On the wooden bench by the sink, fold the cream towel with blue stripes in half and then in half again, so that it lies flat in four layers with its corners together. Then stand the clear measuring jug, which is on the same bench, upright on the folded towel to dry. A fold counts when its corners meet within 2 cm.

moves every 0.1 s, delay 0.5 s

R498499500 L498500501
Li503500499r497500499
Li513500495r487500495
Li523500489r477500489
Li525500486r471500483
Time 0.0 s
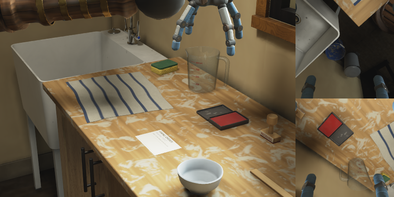C524 R547612601500600500454500589195t500390679i609500679m500609679r391500679e508555505 L416616706500600500547500411195t500610679i610500679m500390679r390500679e452557610

Li523500484r477500484
Li516500488r485500489
Li510500492r492500494
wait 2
Ri503500499r497500499
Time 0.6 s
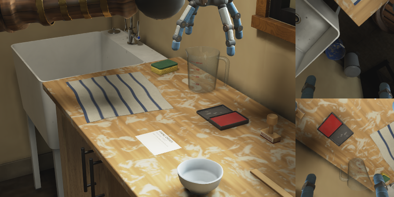C524 R547612601500600500453500589195t500390679i609500679m500609679r391500679e508555505 L415616706500600500547500411195t500610679i633500668m500390679r365500666e452557610

Ri513500494r487500494
Ri523500489r477500489 Lr498500498
Ri526500486r474500486
Ri522500486r478500486
Ri516500488r484500488
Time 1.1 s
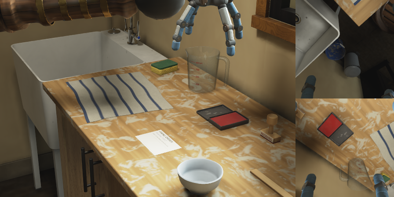C524 R547612601500600500454500589195t500390679i609500679m500609679r391500679e508555505 L415616706500600500547500411195t500610679i646500658m500390679r355500659e452557610

hold
hold
R498500502500501500500t500501500 L500500500500501500500t500499500m500501500r498500498
R493503505500506500500t500506500m500494500 L507504499500507500500t500494500m500506500
R488508509500512500500t500511500m500489500 L514508497500512500500t500488500m500512500
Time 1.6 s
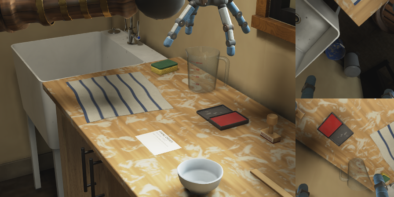C524 R547612601500600500454500589195t500390679i638500664m500609679r362500664e508555505 L415616706500600500547500411195t500610679i646500658m500390679r356500659e452557610

R486510511500515499500t500512500m500489500 L517510497500515500500t500488500m500512500
R486510511500515499500t500509500m500489500 L518510497500516499500t500491500m500511500
R486509511500514500500t500506500m500489500e502503510 L518510497500515499500t500494500m500511500
R486510511500514501500t500505500m500489500 L518510497500515500500t500496500m500511500
R486509511500514500500t500505500m500489500 L518510497500515500500t500495500m500511500e498502493
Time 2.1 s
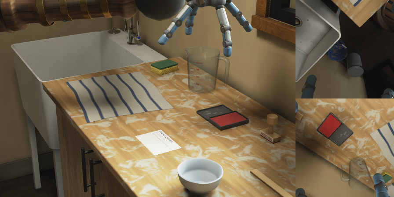C524 R546613602500600500459500591192t500394679i645500658m500606679r355500658e508556505 L418617706500600500540500408192t500606679i646500658m500394679r357500660e452558609

R486510511500514500500t500507500m500489500 L518510497500515499500t500493500m500511500e499502495
R486509511500514500500t500507500m500489500 L517509497500515499500t500492500m500511500e499504496
R486509511500515500500t500508500m500489500 L517510497500515500500t500492500m500511500
R486511511500515500500t500508500m500489500 L517511497500515500500t500492500m500512500
R487509511500514500500t500508500m500489500 L518509497500515499500t500492500m500512500
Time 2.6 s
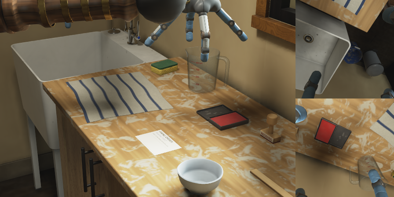C524 R539619608500600500487500599161t500408679i645500658m500588679r355500658e509558507 L429623704499600500512500401160t500592679i646500658m500412679r357500660e452561604

R486510511500514500500t500508500m500488500 L517510497500515499500t500492500m500512500
R486509511500514500500t500508500m500488500e501504510 L518509497500515499500t500492500m500512500
R486510511501514500500t500508500m500488500 L517509497500515500500t500492500m500512500
R487510510500514500500t500509500m500487500 L517509498500515500500t500490500m500512500e500504500
R488509510500514500500t500511500m500487500 L516509498500515499500t500489500m500513500
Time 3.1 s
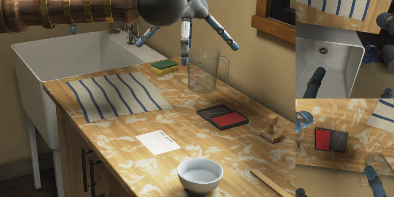C524 R532625613500600500513500599137t500418679i645500658m500574679r355500658e509561511 L439628703499600500485500401135t500582679i646500658m500427679r357500660e451563600

R489509510500515500500t500512500m500487500 L515510498500515499500t500488500m500513500
R489509509500515500500t500512500m500487500 L514510498500515500500t500488500m500513500
R490509509500514500500t500513500m500487500 L515509498500515500500t500487500m500513500
R491509509501514500500t500513500m500487500e501506509 L518511497500515499500t500487500m500513500
R490510509501514500500t500513499m500487499e501504509 L522514497499514499500t500487500m500513500
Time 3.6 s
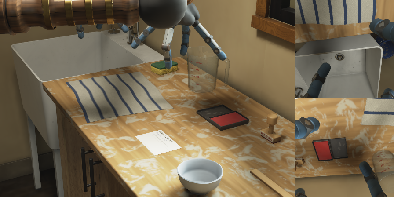C524 R525631618500600499542500591103t500432679i645500658m500555679r355500658e510564515 L450634702499600500455500411101t500567679i646500658m500446679r357500660e451566598

R486518514500513500500t500513499m500486499 L527519497500512499500t500487499m500513499
R482526520500512500500t500513500m500494500 L531524498500511499500t500487499m500507499e501513505
R481531522500513500500t500511500m500495500 L534527498500511500500t500487500m500506500e502511509
R483532522500513500500t500511500m500497500 L534526498500512500500t500489500m500503500
R484534522500514500500t500506500m500498499 L533527497500513499500t500495500m500501500
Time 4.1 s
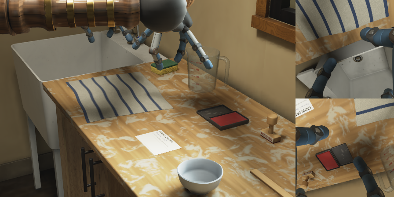C524 R520637623500600500566500575065t500452679i645500658m500536680r355500658e510567519 L460640700499600500431500428063t500548679i646500658m500465679r357500660e450570597

R486531519500513499500t500506497i498500502m500488495r502500502 L530525497500512498500t500494497i498500502m500511495r499500499
R491519511501508499500t500501500i501500499m500499500r500500499 L518515499t500498500i501500500m500501500r497500497
Rt500504501 L505504500500502499500t500498499i499500500m500504498r497500498
Rt500501501i501500499 Lt500492496i497500502m500511494r500500499
R498498500t500502500m500501500 Lt500500501i500500499m500497501r497500497
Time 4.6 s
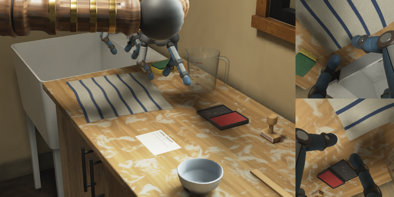C524 R511653633500600499583501556036t500470679i645500658m500526679r354500658e509575528 L479654700498600500416498445033t500529679i646500658m500476679r357500660e451576599

Rt500502500m500501500r497500497 Lt500499500i503500497m500501500r499500499
Rr497500497 Lt500496498i503500498m500506497r504500503
R499499501r497500497 Lt500487493i498500501m500518489r508500506
R498498501i502500498r494500494 L498499501t500503502i506500495m500496502r498500499
Rr493500494 Lt500502502i503500497m500496502r499500500
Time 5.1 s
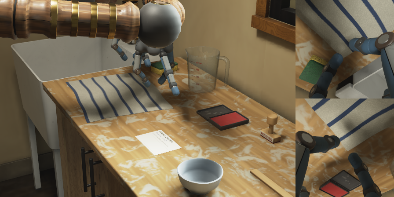C524 R508660637500600500588500547029t500474679i644500659m500523679r359500662e508581533 L486660700499600499412499453017t500522676i640500663m500485675r357500660e451580602

Lt500508506i506500494m500483509r494500495
hold
Ri503500497 Li505500496
R504508502e499503507 L503507503i505500496r496500496
R512522506e498509513 L510522508
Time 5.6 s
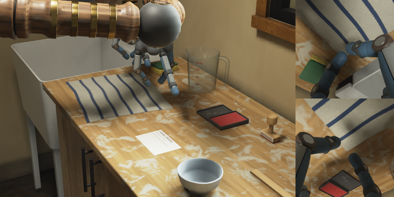C524 R508660638500600500588500547028t500476679i644500659m500524679r361500663e508581533 L486660700499600500412499453009t500519675i642500661m500489672r357500660e451580602

R517532508e496517514 L515532511501500499500i503500497
R518533509500500500500e495520514 L515533512
R513528506e496515514 L512527508
R506522503 L505523505
R501516501 L502516501
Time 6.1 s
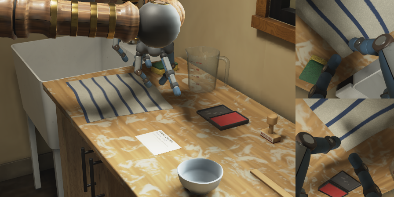C524 R509662638500600500588500547028t500476679i644500660m500524679r355500659e508581534 L487662701499600500412499453027t500524679i644500660m500477679r357500660e451581603

R499512500 L499511500e500505507
R499507500 L498507500
R500503500 Lt500501500
hold
hold
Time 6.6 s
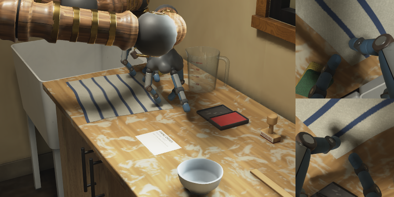C524 R517678642499600499588501547028t500476679i644500660m500524679r355500659e506588540 L493678705500600500412500453027t500524679i646500658m500476679r357500660e451589610

Rt500504501i502500498m500496501 L499503501t500496500m500504500r497500497
hold
R499502500m500496500 Lm500504501
Rt500505500m500494500 L499502500t500497501m500504501
R498502500t500505500m500494500 Lt500497501m500504501
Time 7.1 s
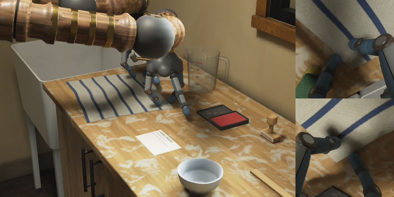C524 R517680642499600500588501547027t500477678i644500660m500524678r355500659e505590540 L493680705500600501412501453026t500523678i646500658m500477679r357500660e451590611

L498502500t500496501m500504501
Rt500504501m500494500 L498502500t500496500m500505500
Rt500504500m500494499 L498502500t500495500m500505500
Rt500505500m500494500 Lt500495500m500505500
Rt500499500m500494500 L499501500t500496501m500505500
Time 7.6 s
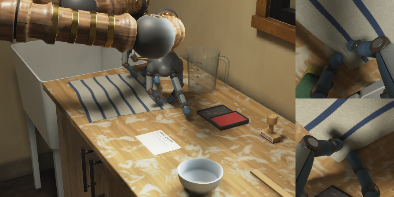C524 R517680642500600500588500547015t500484678i643500661m500519679r355500659e505590540 L494680705500600501412501453015t500517678i646500658m500483679r358500661e451590611

R499501500m500495500 Lt500496500m500505500
Rm500493501 Lt500498500m500507501
Rm500493501 Lt500498499m500507500
R498503499t500504498m500492498 L498503500t500491495i497500502m500512493r497500498
Rt500511494i501500499m500488490r502500501 Lt500483491i492500506m500519486r501500501
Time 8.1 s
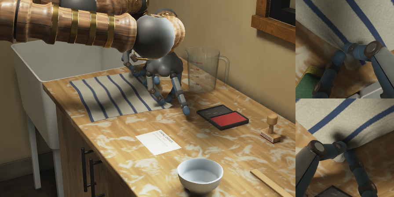C524 R517680642500600500588500547001t500491679i643500661m500511679r355500659e505590540 L493680705500600501412500453001t500510679i646500658m500489679r358500661e451590611

R497503499t500517491i497500503m500480484r506500505 L498503500t500479488m500524481r506500504
Rt500518490i493500506m500477482r509500507 L498502500i492500506r508500506
R498502499i492500506r508500506 Li492500506m500526482r508500506
Ri492500506r505500504 Li492500505r508500505
Ri493500505r502500501 Li492500505r508500505
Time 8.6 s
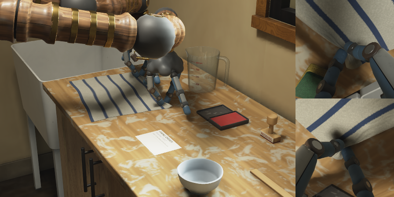C524 R517679642500600500588499547000t500486680i643500661m500505681r355500659e505590540 L494679705501600501412501453000t500512681i645500658m500493681r358500661e451590611

Ri493500505 Li492500505r508500505
Ri495500503r501500500 Li493500504r508500505
R496497498r505500503 L496497499i493500504r508500505
R491490497i500500499r507500504 L491490498i493500504r508500504
R486478496i497500501r507500504 L486478496
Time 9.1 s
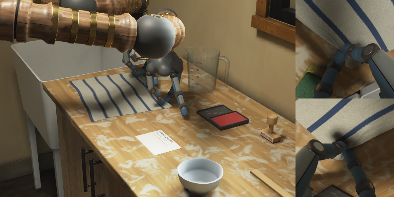C524 R517680642500600500588500547000t500490678i633500668m500508680r370500670e505590540 L493680705500600501412501453000t500509680i632500668m500491681r368500668e451590611

R480467494i495500503e503485494 L480467494i495500503e502483490
R482470494i492500504r504500502e503485496 L482470495i495500503r504500501e501485492
R490485498 L491485498
R497497501r503500501 L498498500
Ri496500502r503500501
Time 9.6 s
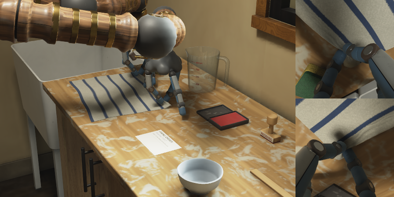C524 R515677641500600500588500547000t500490678i627500672m500508680r375500673e505589539 L491677705500600500412501453000t500508679i622500674m500490681r380500675e451589609

hold
Ri497500501r503500501
R498498499 L498498499
R498498498r502500501 L498498499
L498498499
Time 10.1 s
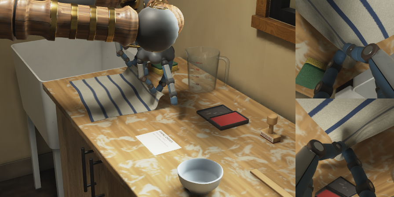C524 R510668639500600500588500547000t500490678i619500676m500508680r381500676e507584536 L486668703500600501412501453000t500508679i616500677m500490681r385500677e451584604

hold
hold
hold
hold
Le500507505
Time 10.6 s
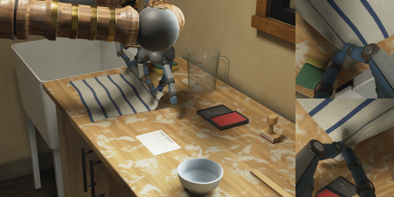C524 R509668639500600500588500547000t500490678i615500677m500508680r384500677e507584535 L486667703500600501412501453000t500508679i616500677m500490681r385500677e451584604

Le498517504
Le497524505
Le496525505
Le496525507
Le495524506
R497498500 L497499500500500499500e495523506
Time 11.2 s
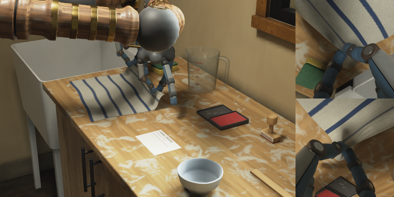C524 R510668639500600500588500547000t500490678i616500677m500508680r384500677e507584535 L486667702500600500412500453000t500508679i616500677m500490681r385500677e451585604

R486493496502500496500 L486494497502500495500e492517490
R472487492504501491500 L472489492504501491500
R459485487506501487500 L460486487505501487500
R452488485507500485500e502493483 L453489485506500486500
R450497485507500485500e501497492 L451500486506500485500e474528465
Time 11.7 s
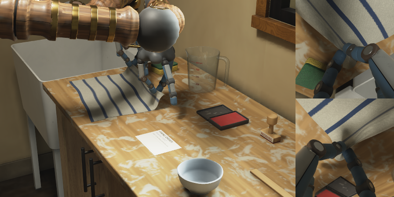C524 R510668639500600500588500547000t500490678i616500677m500508680r384500677e507584535 L486667702500600501412500453000t500508679i616500677m500490681r385500677e448597604

R450508486506500486500e499506501 L452510487506500485500
R453517487506500487500e498514508 L454517489506500487500e462545474
R457520488505500488500e497518513 L457521489505500489500e456552479
R458521488504500489500e495521519 L458522488505500490500e453549481
R456522488504500489500e493525524 L458522488505500490500e449543480
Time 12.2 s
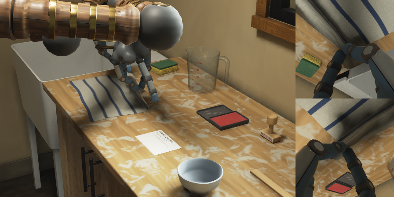C524 R492662632521597511586477545000t500490678i616500677m500507680r384500677e509580527 L469662696521597511414524455000t500508679i616500677m500490681r385500677e441605588

R461519489504500490500e492524525 L462519490504500491500e453535483
R469515491503500492500e492520522 L470515492503500492500e462524488
R481510494502500495500e494513514 L481510495501500495500e475516493
R492504498m500476483e498505506 Le489508499
L499501500500500500500
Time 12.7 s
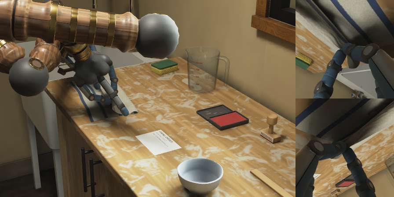C524 R469671624542588522578452541000t500490679i616500677m500507680r384500677e507588532 L446672688543588523422548460000t500508679i616500677m500490681r385500677e419629572

hold
hold
hold
R498499500m500476484 L498498500m500526483r499500500
R498498500t500508494i508500496m500485489r492500496 L497498500t500490493i508500496m500517488r492500496
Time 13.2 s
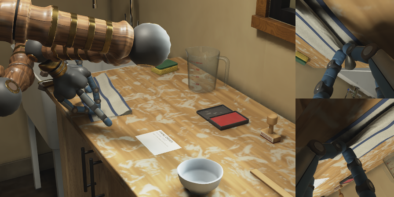C524 R458677621551582527572442538000t500490679i616500677m500507680r384500677e503597541 L436677685551582526428558462000t500508679i616500677m500490681r385500677e401641564

R497497500t500496498i517500491m500503496r481500490 L497498500t500504497i517500491m500500495r480500489
R497497499t500487500i527500483m500515499r478500487 L497497500t500514500i522500487m500487498r476500486
R497497499t500486501i520500487m500517500r482500488 L497497500t500516500i523500484m500485499r479500486
R497496499i514500489m500516502 L497496499499499500500t500514502i514500490m500485502r486500489
R496490496498500504500t500496501i507500494m500507501r494500495 L495489497497493501500t500505500i509500492m500493501
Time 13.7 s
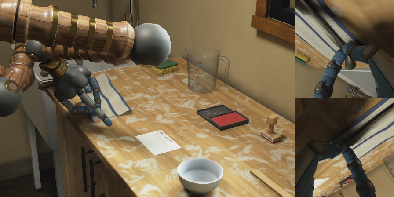C524 R458677621551582526573443538000t500490678i616500677m500507680r384500677e503597542 L436677685551582527427557462000t500508679i616500677m500490681r384500677e401641564

R496482493496500509500 L494481495494487503500
R500476488494500512500r495500496e508484473 L496477491493484504500t500499500i503500497
R505473484494500513500t500501500r495500496e508480466 L500477487493483503500i503500497
R513473480494500513500r495500496e507478457 L504480484493483503500i503500497
R522475477495500511500r495500496e505477450 L509484482493484504500i503500497
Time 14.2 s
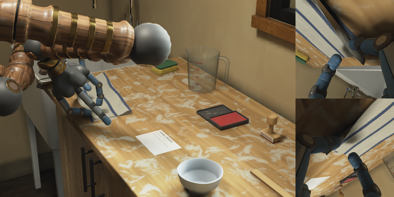C524 R457675620550583526573444539028t500476678i642500660m500523678r363500665e503596542 L435675684550582527428557460028t500525679i644500660m500477678r357500660e402641564

R527477476496500509500r496500496e502477449 L515486477493484504500i503500497
R529478476496500508500 L519485473493483503500i503500497
R530479476496500507500 L520485471493484503500
R530479477497500506500 L520486471493484504500i506500495
R529479477497501506500e493483461 L521488470493484504500i507500494e493480486
